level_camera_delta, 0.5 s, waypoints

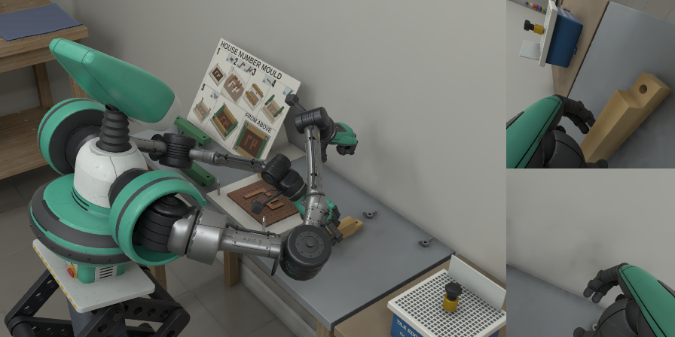R 211 894 1446, -2 96 29, 83 -15 54, 42, tips 15 18 124, 24 75 126, 6 75 125, -10 40 66, -21 39 60. L 190 1054 1314, 40 87 30, -61 0 79, 44, tips 15 -18 124, 24 -76 125, 6 -77 125, -10 -40 66, -21 -39 60. Base. Camera 1089, 0 55 84, 100 0 0

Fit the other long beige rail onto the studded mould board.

R500500500t500500500i500500500m500500500r500500500l500500500 L500500500500500500489t500494500i500506500m500506500r500500500l500500500 B500500500
